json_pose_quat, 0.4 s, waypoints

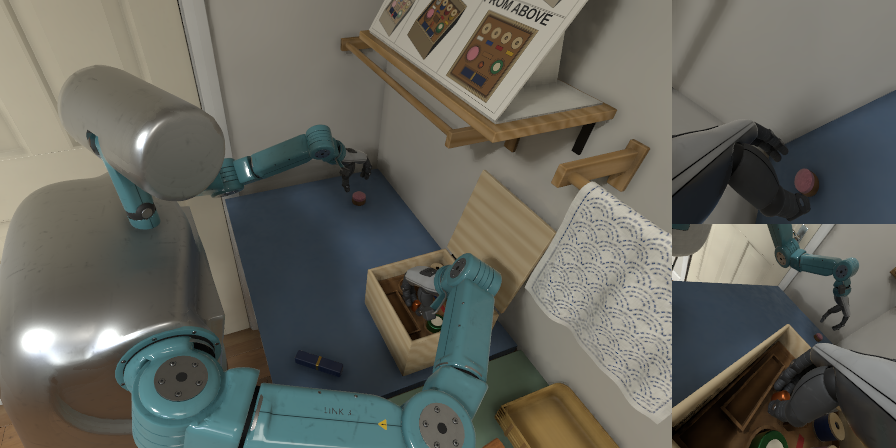R 564 -98 91, 0 0 -100, 0 100 0, 16, tips 15 32 124, 21 62 125, 4 66 125. L 651 346 108, 13 5 -99, -94 -32 -14, 61, tips 15 -9 124, 21 -85 125, 4 -85 125. Base. Camera 164 -501 807, 33 67 -67, 90 -43 2
{"right": {"position": [0.564, -0.098, 0.091], "rotation": [0.001, 0.001, 1.000, 0.000], "gripper": 0.016, "thumb": [0.015, 0.032, 0.124], "index": [0.021, 0.062, 0.125], "middle": [0.004, 0.066, 0.125]}, "left": {"position": [0.651, 0.346, 0.108], "rotation": [0.058, -0.811, 0.581, -0.040], "gripper": 0.061, "thumb": [0.015, -0.009, 0.124], "index": [0.021, -0.085, 0.125], "middle": [0.004, -0.085, 0.125]}, "base": [0.000, 0.000, 0.000]}

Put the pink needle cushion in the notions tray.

{"right": {"position": [0.564, -0.096, 0.091], "gripper": 0.024, "thumb": [0.015, 0.027, 0.124], "index": [0.021, 0.066, 0.125]}, "left": {"gripper": 0.062, "thumb": [0.015, -0.008, 0.124]}}
